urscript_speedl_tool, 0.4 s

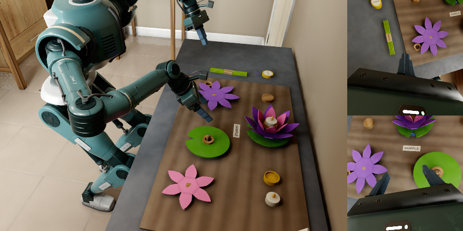R 108 644 790, 62 78 6, 9 0 -100, 89. L 130 567 1153, 40 86 -31, -61 0 -79, 0. Base. Camera 1472, 0 65 76, 100 1 0

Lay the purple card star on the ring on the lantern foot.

speedl(in_tool([0.021, -0.221, -0.004, 0.07, -0.21, -0.10]), a=5) # right
rq_move(28) # right
speedl(in_tool([0.000, 0.000, 0.000, 0.00, 0.00, 0.00]), a=5) # left
rq_move(255) # left
set_base([0.000, 0.000, 0.000])
